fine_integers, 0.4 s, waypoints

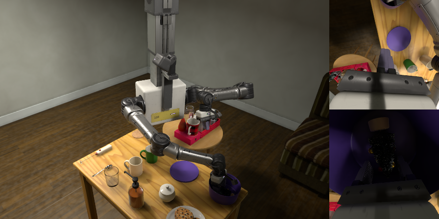R 638 87 30, 15 8 -99, 48 -88 0, 61. L 424 102 302, 26 1 -97, 3 -100 0, 0. Base. Camera 1414 -614 1118, -78 36 -51, 41 91 2
63796,8734,3022,-29929,-7718,-2612,6110,42430,10239,30183,-31107,-430,-4062,0,0,0,0

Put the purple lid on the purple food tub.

62846,7664,9482,-29933,-7716,-2592,5510,42495,9653,22608,-31142,-427,-3925,0,-3,-6,0
